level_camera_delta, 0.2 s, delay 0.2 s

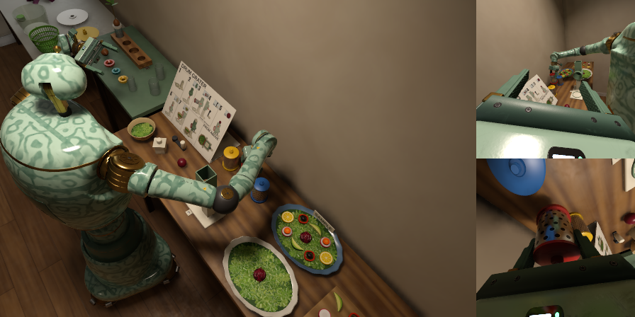R 116 1126 839, -14 93 33, -97 -6 -24, 68. L -466 830 1075, 88 -1 -48, -44 37 -82, 100. Base. Camera 1275, 4 80 60, 100 -5 0

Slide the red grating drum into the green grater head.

R448411501512536542487 L513502508534501478500 B500500500
